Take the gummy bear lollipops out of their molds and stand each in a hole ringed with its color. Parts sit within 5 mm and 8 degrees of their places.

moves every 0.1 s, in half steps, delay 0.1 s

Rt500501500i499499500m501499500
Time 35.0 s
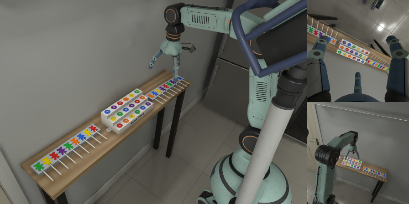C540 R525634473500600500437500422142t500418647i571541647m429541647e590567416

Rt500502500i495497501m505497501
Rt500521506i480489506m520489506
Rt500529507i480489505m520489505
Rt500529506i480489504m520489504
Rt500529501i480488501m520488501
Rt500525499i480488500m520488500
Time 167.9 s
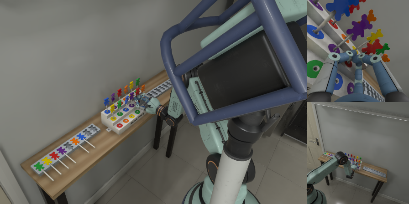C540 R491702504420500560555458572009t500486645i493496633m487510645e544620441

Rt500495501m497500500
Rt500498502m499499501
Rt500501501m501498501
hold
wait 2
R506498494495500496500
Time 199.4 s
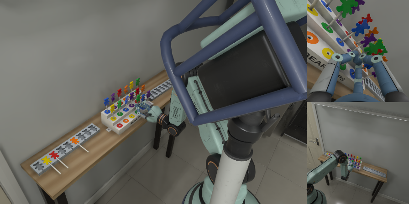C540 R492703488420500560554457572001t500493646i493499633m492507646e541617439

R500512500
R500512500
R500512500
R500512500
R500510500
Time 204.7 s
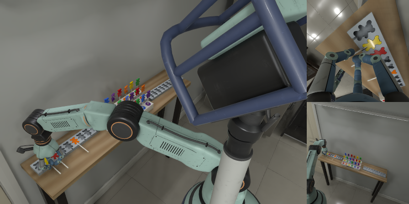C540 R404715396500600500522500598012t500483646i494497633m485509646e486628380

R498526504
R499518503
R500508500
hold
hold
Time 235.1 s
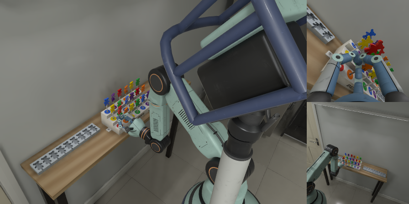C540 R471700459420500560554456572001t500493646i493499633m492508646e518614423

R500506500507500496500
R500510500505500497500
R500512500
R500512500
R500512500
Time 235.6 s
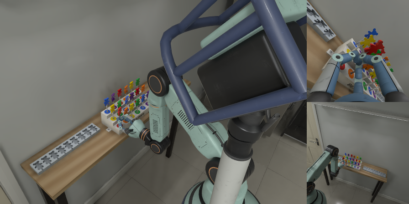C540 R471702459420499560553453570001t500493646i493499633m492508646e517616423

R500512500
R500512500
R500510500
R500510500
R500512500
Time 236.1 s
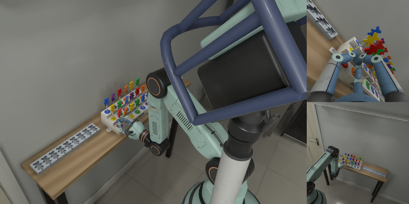C540 R471705459420499560553453570001t500493646i493499633m492508646e516619425

R500512500
R500512500
R500510500
R500508500
hold
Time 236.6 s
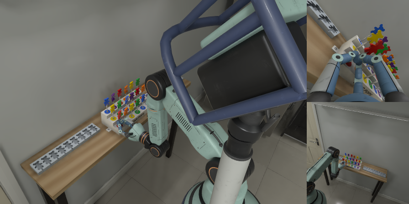C540 R471708459420499560553453570001t500493646i493499633m492508646e515622426

hold
Rt500504497m503497497
Rt500492498m494504499
Rm493504499
Rt500491499
Rt500493502m496501501
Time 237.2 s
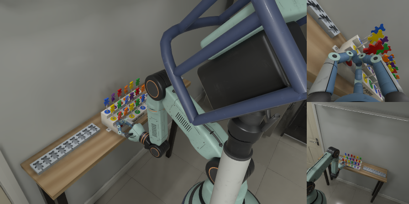C540 R471708459420499560553453570008t500488644i493497633m488510645e515623426

Rt500497502m499499501
Rm500498501
Rt500501501
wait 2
Rm500499500
hold
R502500499
R507498496498500497500
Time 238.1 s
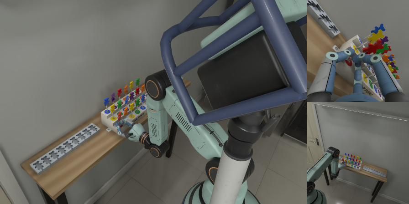C540 R471708459420499560553453570012t500483647i494497633m485509646e515623426

R512496490495500492500
R523490483488500484500
R531484478482500476500
R532472475475500468500
R530464476468500461500
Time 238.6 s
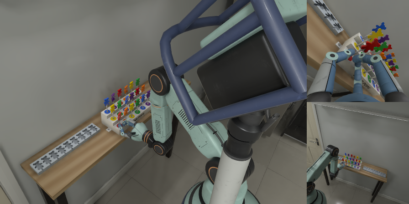C540 R476707455421513560548453574012t500483647i494497633m485509646e519612423

R531458474466500457500
R532458473468498456500
R533458474470498460500
R533460477472500463500
R529466479477500472500
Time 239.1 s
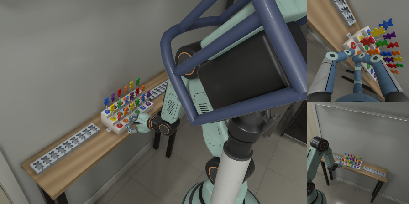C540 R486697447435559548530462587012t500483647i494497633m485509646e542575395

R523472483484500479500
R517482489491500486500
R510488494496500493500
R505494497
hold
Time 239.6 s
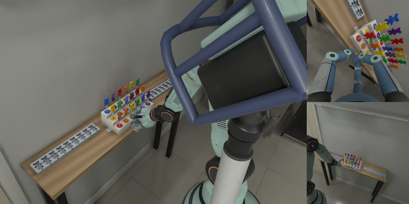C540 R491691444444572542525467591012t500483647i494497633m485509646e549569386

hold
Rt500495500i519511511m496503500
Rt500483500i536520513m486508500
Rt500481499i536520510m483510500
hold
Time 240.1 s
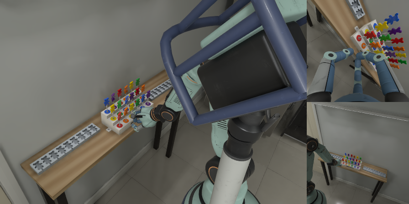C540 R491691444445572541525467591022t500476647i509506643m480511646e550569386

Rt500494500i511506501
hold
hold
hold
hold
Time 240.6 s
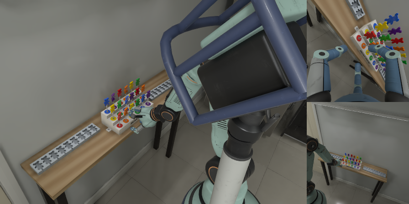C540 R491691444445572541525467591060t500462647i533519647m467519646e550569386

hold
hold
hold
hold
hold
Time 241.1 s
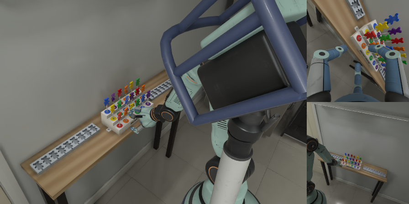C540 R491691444445572541525467591060t500462647i533519647m467519646e550569386

done
